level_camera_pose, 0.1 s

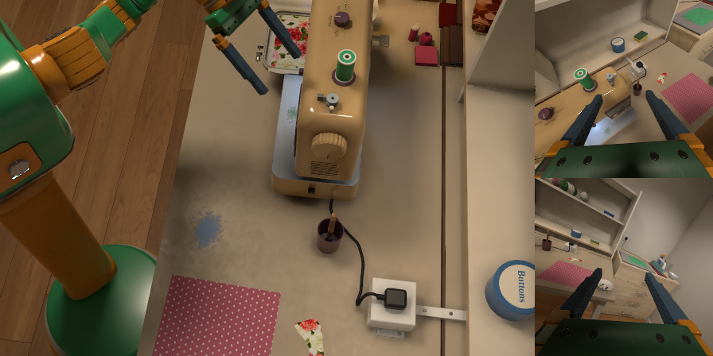R -519 912 161, 94 7 -33, -28 -35 -89, 80. L 10 867 630, 60 66 -46, -61 0 -79, 80. Camera 1236, -1 90 44, 100 1 0
R370728290594507467472465411080 L502717407560566454439500421080

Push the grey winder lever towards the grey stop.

done
